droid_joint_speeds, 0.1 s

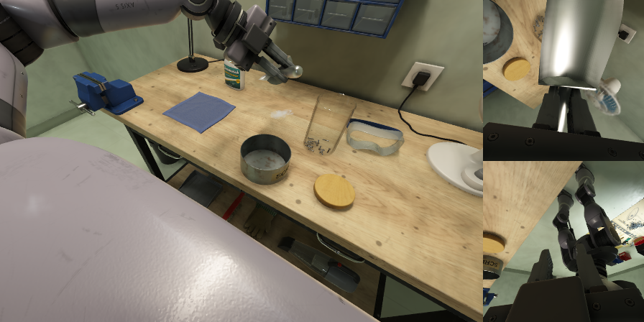R joints 120 59 -122 93 -46 90 -108, 395 -296 172, -31 38 -87, -71 -71 -5, 36. L joints 117 62 -107 103 -58 43 92, 521 199 263, 45 -66 -60, 67 -20 72, 17. Torso joints 422. Camera 124 44 444, 56 37 -74, 55 -83 0

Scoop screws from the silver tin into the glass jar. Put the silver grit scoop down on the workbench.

[0.00, 0.00, 0.00, -0.01, 0.00, 0.00, 0.00, 0.62, -0.07, 0.14, 0.02, -0.47, -0.01, 0.58, -0.53, 1.00, 0.000]
